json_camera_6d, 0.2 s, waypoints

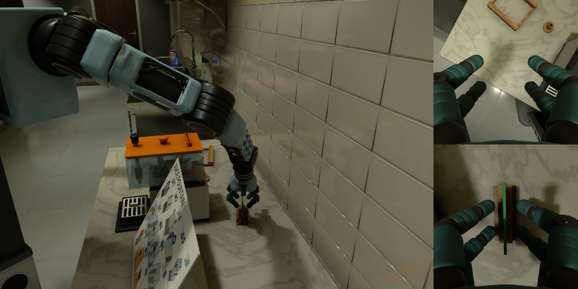R 88 188 1115, 4 72 69, 100 2 -7, 24, tips 19 -20 131, 19 20 131, -19 20 131, -19 -20 131. L -393 -277 1261, 37 70 61, 65 28 -71, 50, tips 18 33 131, 19 -33 131, -19 -33 131, -19 33 131. Base. Camera 1423, -1 -93 -38
{"right": {"position": [0.088, 0.188, 1.115], "rotation": [0.060, -0.696, 0.716, 0.997, 0.016, -0.069], "gripper": 0.024, "thumb": [0.019, -0.020, 0.131], "index": [0.019, 0.020, 0.131], "middle": [-0.019, 0.020, 0.131], "ring": [-0.019, -0.020, 0.131]}, "left": {"position": [-0.393, -0.277, 1.261], "rotation": [0.666, -0.658, 0.351, 0.647, 0.276, -0.711], "gripper": 0.050, "thumb": [0.018, 0.033, 0.131], "index": [0.019, -0.033, 0.131], "middle": [-0.019, -0.033, 0.131], "ring": [-0.019, 0.033, 0.131]}, "base": [0.000, 0.000, 0.000]}

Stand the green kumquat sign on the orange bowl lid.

{"right": {"position": [0.088, 0.207, 1.123], "rotation": [0.059, -0.697, 0.715, 0.997, 0.012, -0.071], "gripper": 0.023, "thumb": [0.019, -0.020, 0.131], "index": [0.019, 0.020, 0.130], "middle": [-0.019, 0.020, 0.131], "ring": [-0.019, -0.020, 0.131]}, "left": {"position": [-0.393, -0.277, 1.261], "rotation": [0.666, -0.658, 0.351, 0.647, 0.276, -0.711], "gripper": 0.050, "thumb": [0.018, 0.033, 0.131], "index": [0.019, -0.033, 0.131], "middle": [-0.019, -0.033, 0.131], "ring": [-0.019, 0.033, 0.131]}, "base": [0.000, 0.000, 0.000]}
